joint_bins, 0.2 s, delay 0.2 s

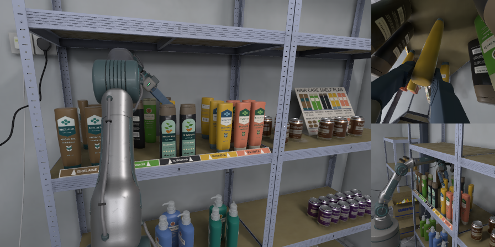R joints 4 25 60 -43 93 84, 599 -213 1211, -4 -68 -74, 100 -4 -2, 39. Torso joints 43. Base. Camera -298 -29 1333, 93 -28 -22, -29 -96 1

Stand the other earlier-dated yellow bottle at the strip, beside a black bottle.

128 129 123 128 131 126 0 128 128 128 128
